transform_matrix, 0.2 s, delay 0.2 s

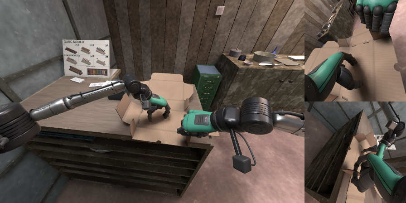R 410 -102 56, 34 -7 -94, 23 97 1, 0, tips 18 39 105, 21 53 106, 7 43 67, -10 40 59, -21 40 54. L 510 23 31, 0 3 -100, -46 89 3, 56, tips 15 -11 124, 24 -81 125, 6 -83 125, -10 -40 66, -21 -39 60. Base. Head 6 32. Camera 144 10 421, 77 8 -63, 10 -100 -1
right matrix: -0.914 0.229 0.336 0.410 0.218 0.973 -0.071 -0.102 -0.343 0.008 -0.939 0.056; gripper: 0.000; thumb: 0.018 0.039 0.105; index: 0.021 0.053 0.106; middle: 0.007 0.043 0.067; ring: -0.010 0.040 0.059; little: -0.021 0.040 0.054
left matrix: -0.887 -0.462 -0.003 0.510 -0.462 0.886 0.035 0.023 -0.014 0.032 -0.999 0.031; gripper: 0.056; thumb: 0.015 -0.011 0.124; index: 0.024 -0.081 0.125; middle: 0.006 -0.083 0.125; ring: -0.010 -0.040 0.066; little: -0.021 -0.039 0.060
base: 0.000 0.000 0.000
head: 0.099 0.552

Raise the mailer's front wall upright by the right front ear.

right matrix: -0.963 0.220 0.156 0.417 0.218 0.975 -0.031 -0.103 -0.159 0.005 -0.987 0.057; thumb: 0.019 0.049 0.100; index: 0.021 0.044 0.101; middle: 0.007 0.044 0.064; ring: -0.010 0.041 0.057; little: -0.021 0.041 0.051
left matrix: -0.888 -0.459 -0.037 0.507 -0.460 0.884 0.078 0.026 -0.003 0.086 -0.996 0.011; gripper: 0.061; thumb: 0.015 -0.012 0.124; index: 0.026 -0.089 0.125; middle: 0.006 -0.085 0.127
head: 0.097 0.552
